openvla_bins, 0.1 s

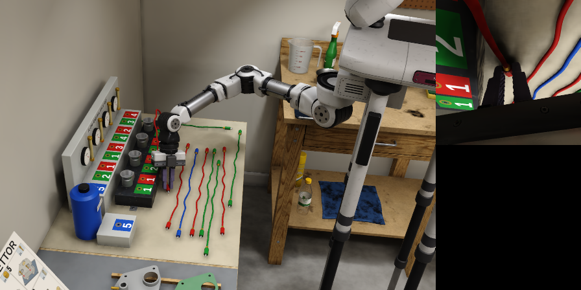R -176 141 1712, -5 98 20, 93 -3 38, 12. Base. Camera 1087, 5 -83 -55

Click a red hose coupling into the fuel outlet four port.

128 124 126 130 127 128 0 128 128 128
